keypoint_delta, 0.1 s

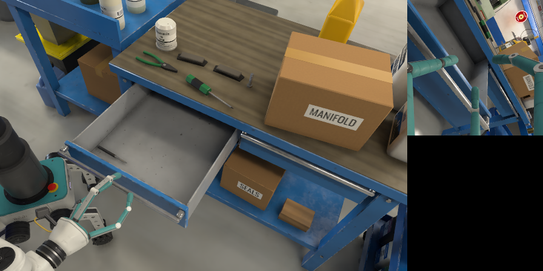R -186 724 392, 49 15 86, 80 -48 -37, 66, tips 0 -39 200, 34 19 200, -34 20 200. Base. Camera 904, 4 78 62, 100 -6 0

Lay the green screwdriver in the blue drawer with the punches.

R524440554494546483508548488t500500500i500500500m500500500 B500500500
